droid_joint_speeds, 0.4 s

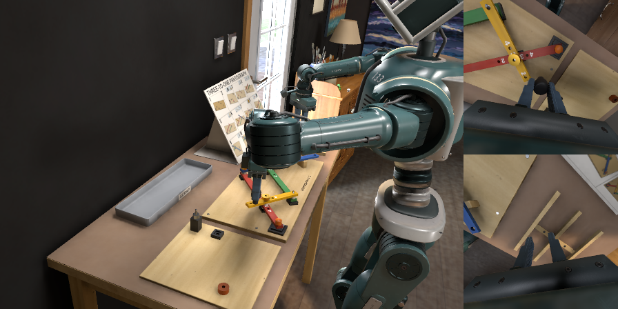R joints 76 80 -88 109 -96 80 -20, 389 -400 99, 0 0 -100, 76 -65 0, 30. L joints 92 51 -107 123 82 -77 87, 369 189 100, 1 1 -100, -25 97 1, 26. Torso joints 491. Base. Camera 102 1058 642, 33 -84 -43, -92 -39 4

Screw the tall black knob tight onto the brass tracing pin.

[0.00, 0.00, 0.00, 0.00, 0.00, 0.00, 0.00, 0.73, -0.15, -0.77, 0.14, 0.15, -0.08, -0.13, 2.13, 1.00, -0.001, 0.000, 0.000, 0.000]
